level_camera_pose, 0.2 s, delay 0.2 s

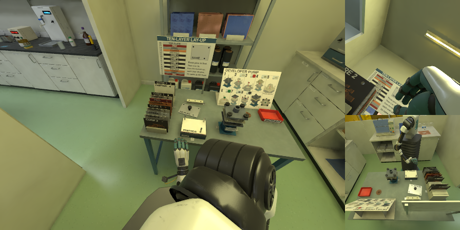R 25 619 386, -5 10 99, -10 -99 10, 7, tips 15 35 125, 21 58 125, 3 57 125, -12 58 122, -28 60 109. Base. Head -52 46. Camera 706, 0 72 70, 100 0 0
R506655346495510599490401510007t500500500i500500500m500500500r500500500l500500500 B500500500 E500500

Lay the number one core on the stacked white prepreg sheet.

R502645367509519598497402520007r500501500
